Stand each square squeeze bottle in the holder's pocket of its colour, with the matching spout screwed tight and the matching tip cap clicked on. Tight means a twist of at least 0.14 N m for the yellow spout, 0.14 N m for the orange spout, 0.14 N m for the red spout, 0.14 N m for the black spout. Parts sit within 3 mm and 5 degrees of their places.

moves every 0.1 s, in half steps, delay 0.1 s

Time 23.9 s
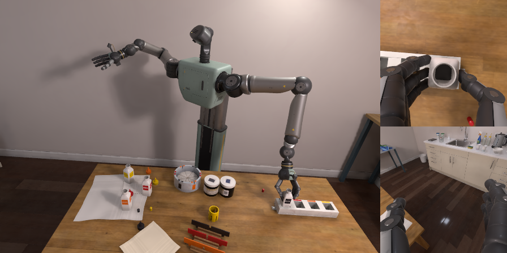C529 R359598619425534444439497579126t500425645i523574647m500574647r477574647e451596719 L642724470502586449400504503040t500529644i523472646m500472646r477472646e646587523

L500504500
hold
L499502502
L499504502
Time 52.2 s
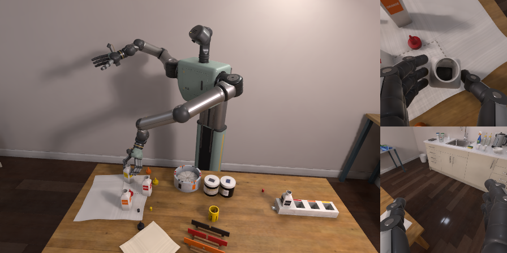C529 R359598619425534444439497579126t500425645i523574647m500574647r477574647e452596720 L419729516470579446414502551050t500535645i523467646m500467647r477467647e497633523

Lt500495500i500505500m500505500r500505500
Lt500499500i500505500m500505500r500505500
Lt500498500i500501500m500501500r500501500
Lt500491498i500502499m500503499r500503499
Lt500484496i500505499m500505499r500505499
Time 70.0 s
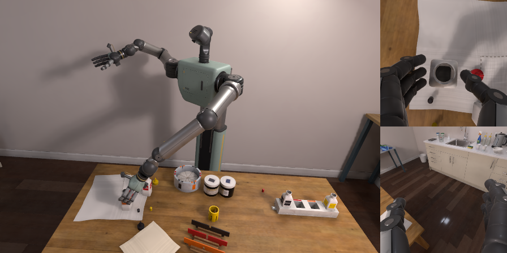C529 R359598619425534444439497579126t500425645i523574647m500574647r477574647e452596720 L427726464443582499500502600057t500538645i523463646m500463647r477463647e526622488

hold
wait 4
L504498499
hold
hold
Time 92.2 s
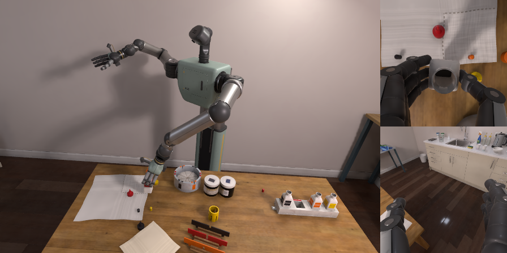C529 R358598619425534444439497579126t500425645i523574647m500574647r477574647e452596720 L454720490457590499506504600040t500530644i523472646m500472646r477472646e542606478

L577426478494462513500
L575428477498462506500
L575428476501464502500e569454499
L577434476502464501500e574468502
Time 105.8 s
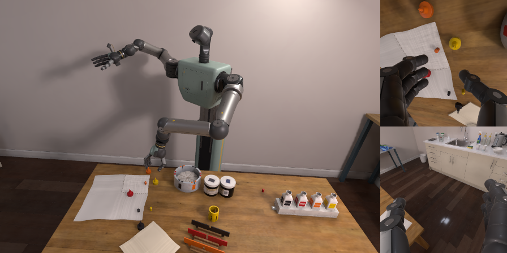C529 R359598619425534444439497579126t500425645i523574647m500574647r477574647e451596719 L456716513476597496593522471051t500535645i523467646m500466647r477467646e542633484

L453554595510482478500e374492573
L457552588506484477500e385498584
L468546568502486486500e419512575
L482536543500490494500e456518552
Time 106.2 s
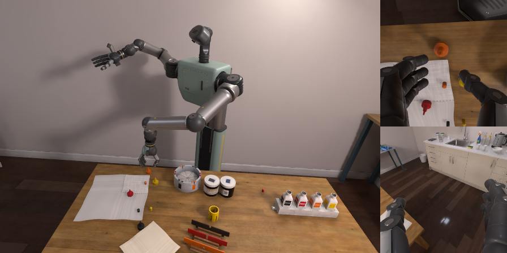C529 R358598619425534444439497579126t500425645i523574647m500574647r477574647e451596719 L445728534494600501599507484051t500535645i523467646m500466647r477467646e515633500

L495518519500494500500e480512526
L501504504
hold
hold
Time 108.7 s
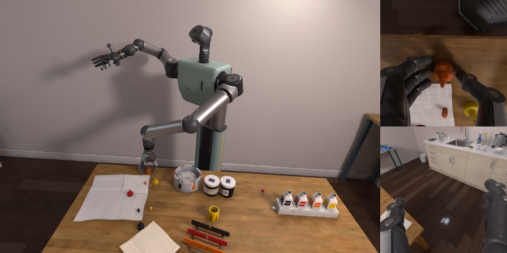C529 R359598619425534444439497579126t500425645i523574647m500574647r477574647e451596719 L444744537495600501599505488039t500529645i523473646m500472646r477473646e509641511

Lt500495500i500504500m500504500r500505500
Lt500495500i500504500m500504500r500504500
Lt500500501i500501500m500499500r500499500
Lt500495498i500501499m500503499r500501499
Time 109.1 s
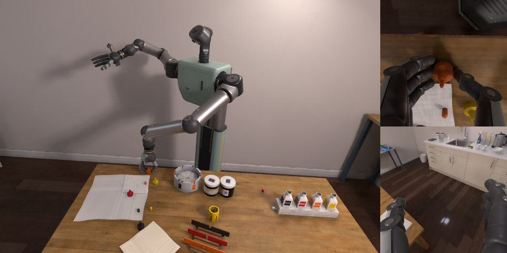C529 R359598619425534444439497579126t500425645i523574647m500574647r477574647e451596719 L444744537495600501599505488033t500525645i523477646m500475647r477478646e510641511

Lt500488496i500504499m500507499r500505499
Lt500483494i500507498m500510498r500508498
Lt500486495
L505486497t500487496i500505499m500515496r500506499
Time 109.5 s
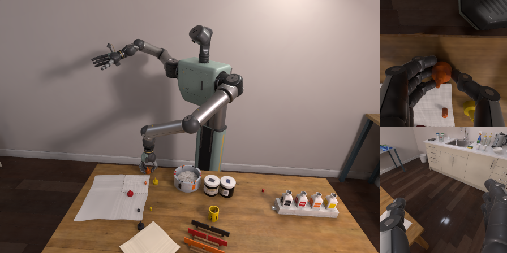C529 R359598619425534444439497579126t500425645i523574647m500574647r477574647e451596719 L444744537495600501599505488030t500520644i523482645m500473647r477483645e510641511

L511464491500498500500t500490497
L527448472498492506500m500515496
L550444448495484517500t500493498i500499501m500512497r500501500e575478417
L567444432494478523500t500495499i500498501m500511497r500498500e603478408
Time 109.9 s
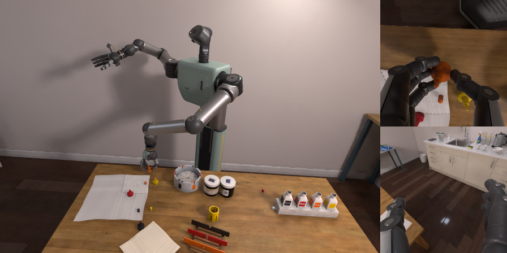C529 R358598619425534444439497579126t500425645i523574647m500574647r477574647e451596719 L448736533491600499599509493030t500519644i523485644m500472647r477486645e513639505

L572446427493476525500t500497500i500497501m500510498r500497501e614480418
L572448427491476524500t500498500i500497501m500509498r500497501e617480431
L572448429491476524500t500499500i500497501e615478445
L569450430490478522500r500498501e614476457
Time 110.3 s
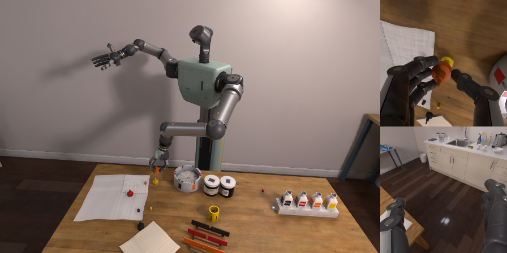C529 R359598619425534444439497579126t500425645i523574647m500574647r477574647e451596719 L463724516473596490596528509031t500521645i523482645m500473647r477483646e538634486

L572452429488478521500t500499499i500498500m500507498e615476468
L574454429486478519500r500498500e610474477
L578458429488478513500m500506499
L580464429491478510500t500496499m500508498r500500499
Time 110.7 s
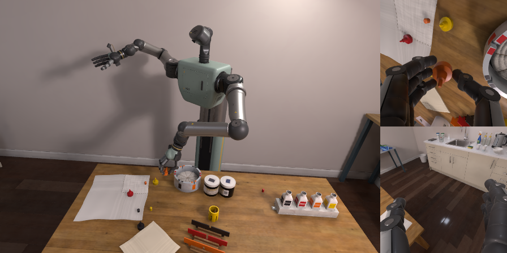C529 R359598619425534444439497579126t500425645i523574647m500574647r477574647e451597720 L478713500462589476587543522031t500523645i523480646m500474647r477482646e563628478

L582468432494476507500t500492498i500502500m500509498r500502499
L587474433495474503500t500489497i500504499m500511497r500504499
L591480436498472499500e578470510
L592488441499472498500t500491497e576472511
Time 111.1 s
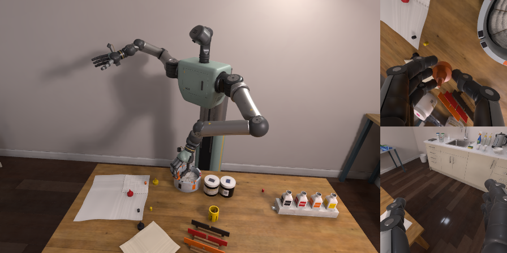C529 R359598619425534444439497579126t500425645i523574647m500574647r477574647e451597719 L496707485464586465580548536030t500522645i523482645m500474647r477484645e586623478

L595494442499474498500t500493498m500509498e578472520
L598498447499474498500t500495499i500499501r500499501
L599498451497474497500t500497499i500498501m500508498r500498501
L602498454497474497500i500498501r500498501
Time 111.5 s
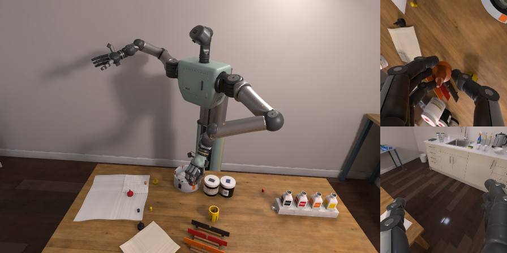C529 R359598619425534444439497579126t500425645i523574647m500574647r477574647e451596719 L517706472473587458572547551030t500521645i523483645m500474647r477484645e603617482

L604498456499476498500t500498499i500498500m500507498r500498500
L605500461499476496500t500498500m500506499
L606500463497476495500
L605500465499476498500t500496499m500509498
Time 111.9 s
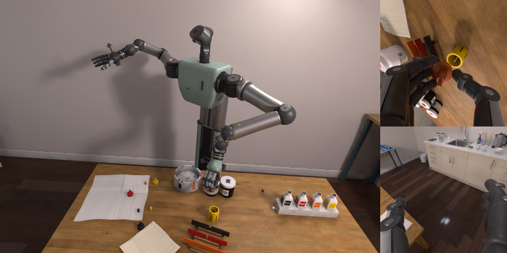C529 R359598619425534444439497579126t500425645i523574647m500574647r477574647e451596719 L540706462484587453562546563031t500523645i523481646m500474647r477482646e620612491

L606498470499476498500t500494498i500501500r500501500
L609498475499476496500m500508498
L610498477499474496500
L609498481499474498500t500495499m500507498
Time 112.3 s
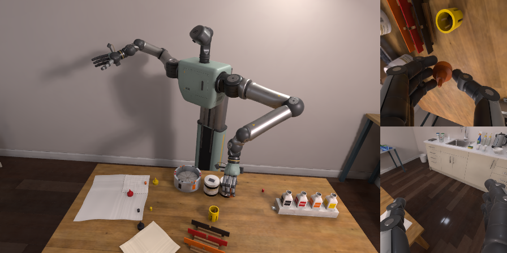C529 R359598619425534444439497579126t500425645i523574647m500574647r477574647e451596719 L564706455496587450551545573030t500523645i523481646m500475647r477483646e632606501

L610498485501476498500t500496499i500499500r500499500e541476553
L613500490501476498500e541482555
L613498490499476498500e533478551
L611498496501476498500m500508498e528478547
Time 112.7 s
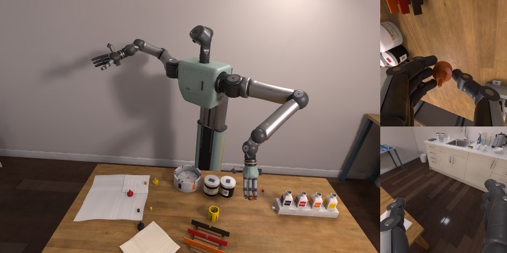C529 R359598619425534444439497579126t500425645i523574647m500574647r477574647e451597719 L589706451506587450537544582031t500523645i523481646m500475647r477482646e641601512

L611498498501476498500
L610498502501478498500t500495499i500501500r500501500
L610498506502476501500
L611498511506476502500
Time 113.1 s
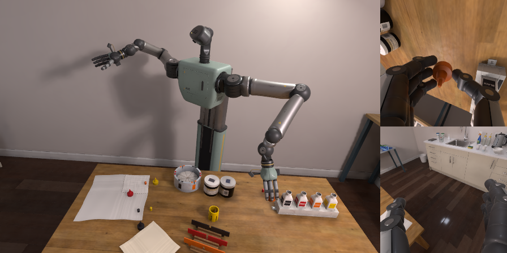C529 R359598619425534444439497579126t500425645i523574647m500574647r477574647e451597719 L614706451516587453522543587031t500523645i523481646m500475647r477482646e647596523

L611498512511476505500m500507498
L612498515514476508500t500496498i500499500r500499500
L611498519518478511500t500497499e509496526
L610498523521478514500m500506498
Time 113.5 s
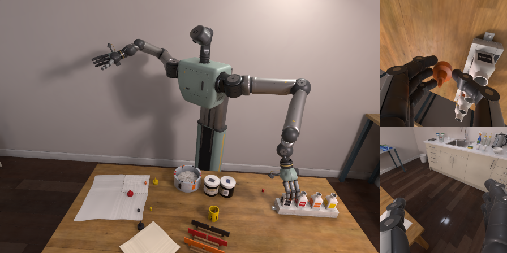C529 R359598619425534444439497579126t500425645i523574647m500574647r477574647e451597719 L638706453519591464503536593031t500523645i523481646m500475647r477483646e650592530

L609498525521478514500t500495499m500508498
L611498527520478516500t500493498i500501500r500501500
L608498528518476518500i500502500m500509498r500502500
L607498532518476518500
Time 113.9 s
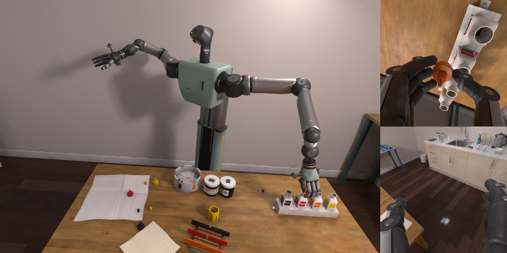C529 R359598619425534444439497579126t500425645i523574647m500574647r477574647e451596719 L663706459512598482484520597031t500523645i523481646m500475647r477482646e651591533

L602500537518476518500i500501500r500501500
L582502533515478514500t500495499m500507498
L558510524506482508500t500496499i500499500r500499500
L529512514502488501500t500497499
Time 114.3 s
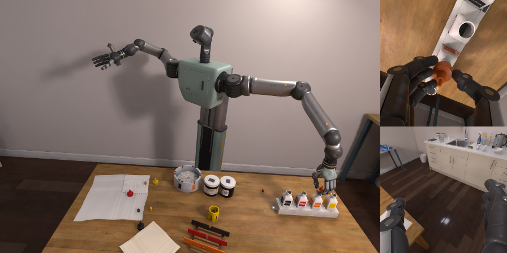C529 R360598619425534444439497579126t500425645i523574647m500574647r477574647e451596719 L683707466502600495466505594031t500522645i523482646m500474647r477484646e649594527

L510504507i500498500r500498500
Lm500506498
L499498502t500496499m500508498
Lt500493498i500501500r500501500
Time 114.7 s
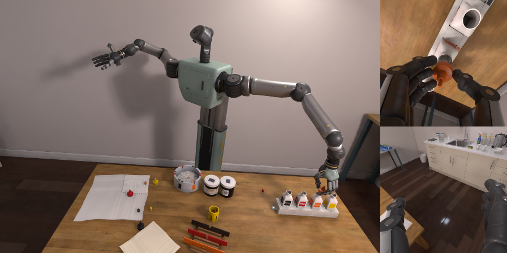C529 R359598619425534444439497579126t500425645i523574647m500574647r477574647e451596719 L685708468502600495462505592031t500523645i523481646m500475647r477482646e648596526

L496500501498500499500t500492498i500502500m500509498r500502500
L492504500496500499500
L492504500496500499500m500510498
L489504501496500499500t500494498m500508498
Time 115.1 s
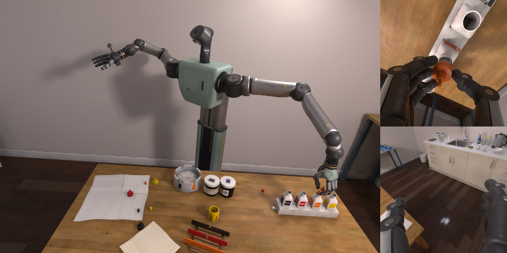C529 R359598619425534444439496579126t500425645i523574647m500574647r477574647e451596719 L684709467503600494462507592030t500522645i523482646m500474647r477484646e649596527

L489504501497500497500t500496499i500499500r500499500
L489504501497500497500t500498500i500498501m500507499
L494504500m500506499r500498501
L498506501t500498499
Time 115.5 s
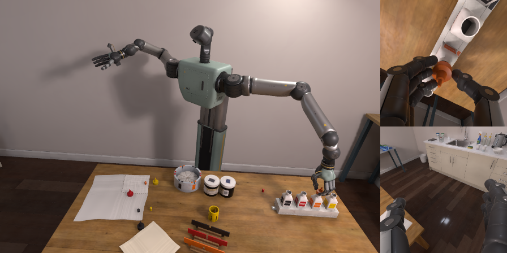C529 R359598619425534444439497579126t500425645i523574647m500574647r477574647e451596719 L682710467505600491462510592031t500523645i523481646m500474647r477483646e650595529

L500508500t500498499i500499500m500505499r500498500
L500508500i500499500
L500510500r500499500
L499508502t500496499m500507499
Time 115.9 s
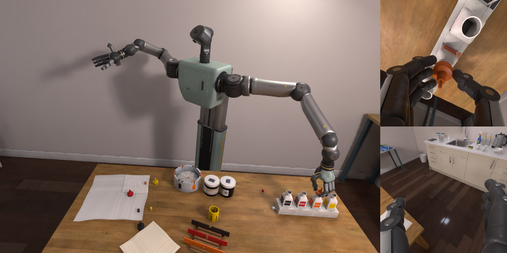C529 R359598619425534444439497579126t500425645i523574647m500574647r477574647e451596719 L682712467505600491462510592032t500523645i523480646m500474647r477481646e650596529

L498504501t500495499i500501500r500501500
L499500502m500507498
Lm500506498
hold
Lt500497499
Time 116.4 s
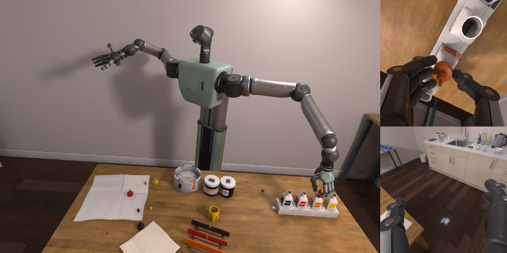C529 R359598619425534444439497579126t500425645i523574647m500574647r477574647e451596719 L682713467505600491462510592031t500523645i523481646m500475647r477482646e650597528

Li500499500m500505499
L498500499t500498499r500499500
hold
L498500501t500497499
Lt500495499i500501500m500507499r500501500
Lt500493498i500502499m500508498r500502499
hold
L500500500500528500500m500507498
L502500501500572500500t500495499
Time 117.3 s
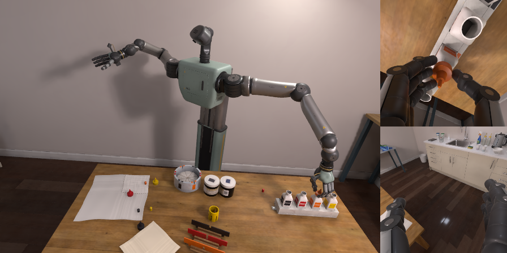C529 R359598619425534444439497579126t500425645i523574647m500574647r477574647e451596719 L682713467505600491462510592031t500522645i523481646m500475647r477482646e650597528

L503500503502598501500m500509498
L502500501502606501500
L502500501500606500500
L502500501500606500500m500507498
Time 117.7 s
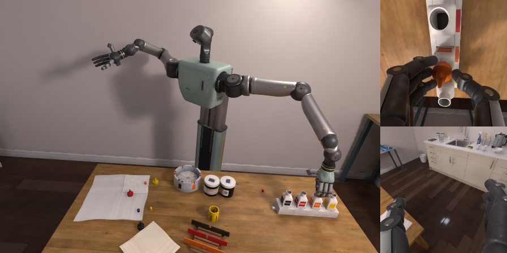C529 R359598619425534444439497579126t500425645i523574647m500574647r477574647e451596719 L683713467498600491527509596031t500522645i523482646m500475647r477483645e648594524

L502500499502606501500
L501500498502608501500
L501500498500608500500t500496499i500499501r500500501
L501500496500606500500
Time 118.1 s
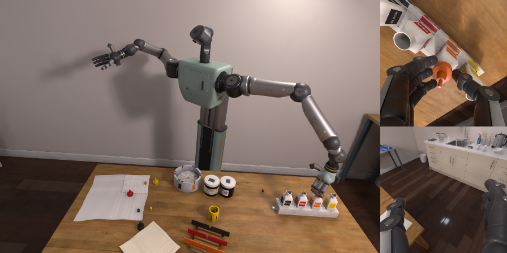C529 R359598619425534444439497579126t500425645i523574647m500574647r477574647e451596719 L683713467492600495588509546031t500522645i523482646m500474647r477483645e644594517

L499500498500606500500
L499500498502606501500
L499500498502606501500t500497499m500506499r500499500
L499500498500606500500
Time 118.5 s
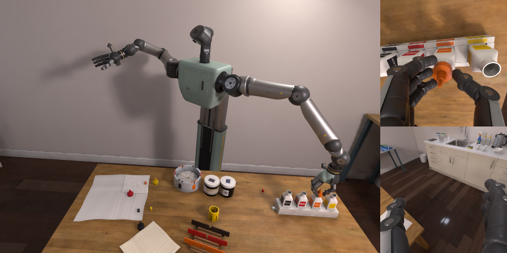C529 R359598619425534444439497579126t500425645i523574647m500574647r477574647e451596719 L683714467491600503594510467031t500523645i523481646m500475647r477483646e640595510

L496500499500606500500i500499500
L496500499500608500500t500497499
L496500499500608500500m500507499
L496500499502606501500t500496499i500501500
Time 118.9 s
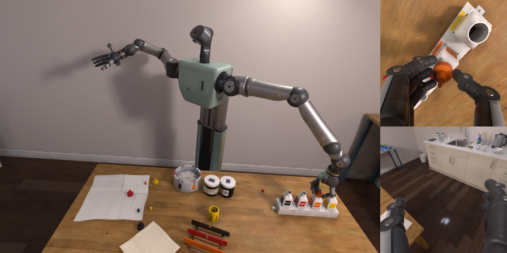C529 R359598619425534444439497579126t500425645i523574647m500574647r477574647e451596719 L683714466496600509540510409031t500523645i523480647m500475647r477482646e636595506

L496500501502608501500t500494498m500508498r500501499e489488489
L496500501500606500500
L496500501500606500500t500495499i500501499m500507498r500501500
L497498503500606500500
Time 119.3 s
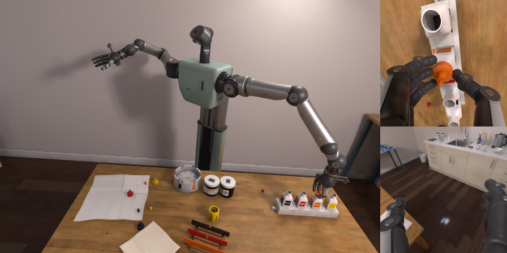C529 R359598619425534444439497579126t500425645i523574647m500574647r477574647e451597719 L682714466503600509461510409031t500523645i523481646m500475647r477483646e633592503

L497498503500608500500t500494499m500509498
L497500503502606501500
L497500503502578501500m500507498
L499498502499536502500t500496499
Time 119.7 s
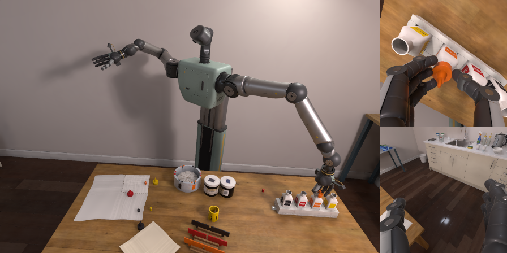C529 R359598619425534444439497579126t500425645i523574647m500574647r477574647e451597719 L682714466509599504407510465030t500522645i523482646m500475647r477483646e630588500

Lt500498499i500499500m500506498r500499500
L499500502m500506499
hold
Lt500499500m500503500
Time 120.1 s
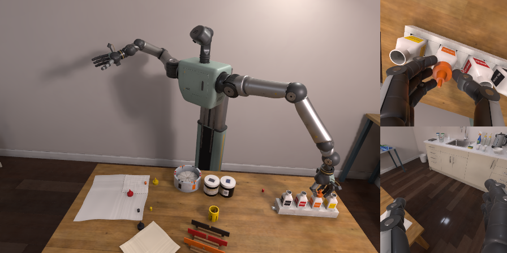C529 R359598619425534444439497579126t500425645i523574647m500574647r477574647e451597719 L682714466509600503402509480031t500523645i523481646m500474647r477482646e629588500

Li500501500m500501500r500501500
L499498502500498500500t500501500i500499500m500499500r500500499
Lr500499500
L502500501500494500500t500501500i500498500m500499500r500498500
L502500501500488500500t500502500i500498500m500499500r500497501
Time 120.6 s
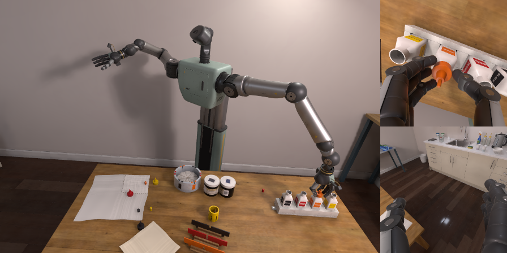C529 R359598619425534444439497579126t500425645i523574647m500574647r477574647e451597719 L682714466509600503403509479034t500524645i523480646m500472647r477482646e629588500

L500498500500464500500t500506500i500495500m500495499r500494500
L502498501501428498500t500507500i500493501m500494500r500491501
L502498501498406499500i500494501m500496500
L502498499498400499500t500503500i500496501m500499500
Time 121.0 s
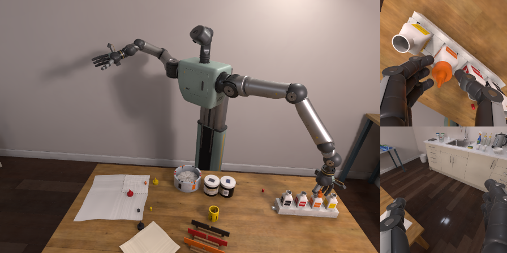C529 R359598619425534444439497579126t500425645i523574647m500574647r477574647e451597719 L682714466508600506418510443044t500529645i523475646m500468647r477475646e630589501

L502498501500400500500i500497500m500502500r500497500
L503498503500400500500m500503500
L503498503500400500500i500499500m500503500
L501500502500400500500
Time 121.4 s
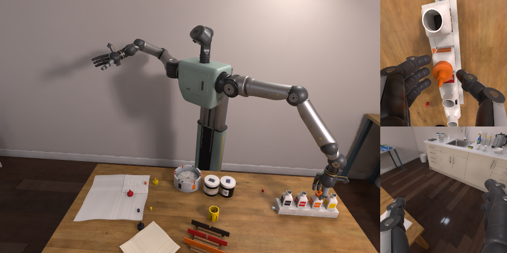C529 R359598619425534444439497579126t500425645i523574647m500574647r477574647e451597719 L683714466501600510481510402044t500531645i523471646m500469647r477471647e634593503

L501498502499400498500
L503498503499400498500
L503498503500400500500
L501498504499398502500
